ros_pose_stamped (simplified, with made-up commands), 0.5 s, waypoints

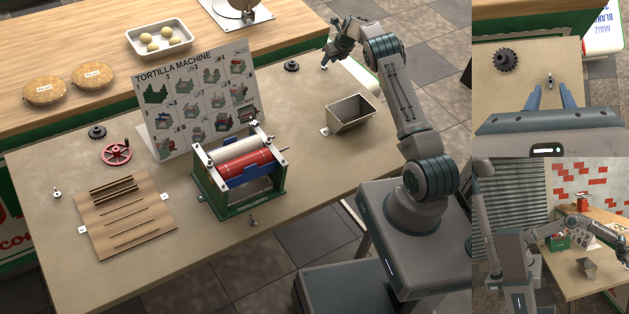R 43 -754 873, 12 -36 -93, -95 -30 0, 36. Base. Camera 758 671 2103, -16 -63 -76, -98 20 4
pose: {position: {x: 0.0431, y: -0.7539, z: 0.8725}, orientation: {x: 0.792, y: -0.580, z: 0.155, w: 0.111}}
gripper: {position: 0.0362}
base: {forward: 0.0000, left: 0.0000, turn_left: 0.000}

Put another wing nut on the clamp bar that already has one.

pose: {position: {x: 0.0475, y: -0.7671, z: 0.8367}, orientation: {x: 0.792, y: -0.580, z: 0.156, w: 0.111}}
